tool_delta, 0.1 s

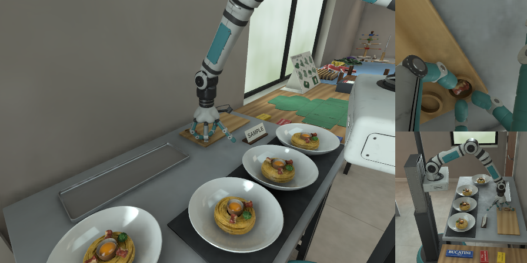R 28 440 775, 0 100 1, -66 0 -76, 28, tips 0 -22 133, 111 -36 131, 13 17 133, -13 18 133, -111 -36 131. Base. Camera 456, -1 46 89, 100 3 0

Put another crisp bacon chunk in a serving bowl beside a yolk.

R500500500500500500498t500502500i502499499m499499500r501498500l498499499 B500500500
